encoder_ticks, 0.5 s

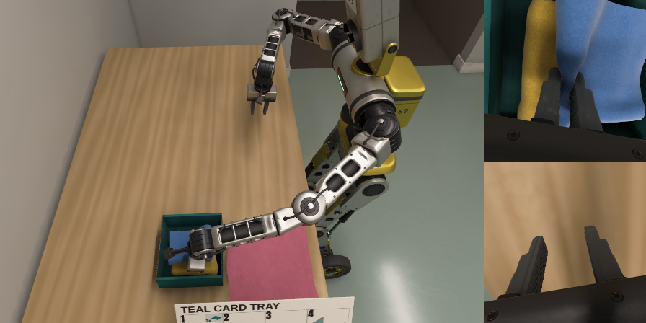R joints 71 56 -87 129 69 -85 -16, 343 -191 97, 8 -1 -100, 100 -1 8, 40. L joints 67 38 -60 34 83 -73 -14, 603 403 64, 21 -22 -95, -8 -98 21, 11. Torso joints 435. Base. Camera 484 865 1128, -4 -61 -79, -100 7 0
2852,2686,1054,3510,2828,1078,1862,40,2812,2484,1361,2436,2988,1215,1891,11,435,0,0,2048

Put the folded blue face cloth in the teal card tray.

2852,2686,1054,3510,2828,1078,1862,40,2815,2481,1359,2428,2984,1214,1888,6,435,0,0,2048
